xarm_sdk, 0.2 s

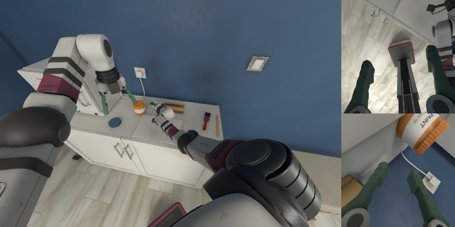R 703 -285 918, 92 0 -40, 37 38 85, 40. L 523 -66 1166, 0 0 -100, 0 -100 0, 100. Camera 118 -44 1474, 59 -39 -71, -55 -84 0
right.set_servo_cartesian([703.4, -284.7, 917.9, 115.1, 20.3, 99.1])
right.set_gripper_position(342)
left.set_servo_cartesian([522.9, -66.1, 1166.4, -180.0, 0.1, 0.0])
left.set_gripper_position(850)

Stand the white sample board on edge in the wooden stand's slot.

right.set_servo_cartesian([702.1, -289.7, 912.6, 119.3, 12.1, 97.2])
left.set_servo_cartesian([523.3, -66.5, 1168.1, -180.0, 0.0, 0.0])
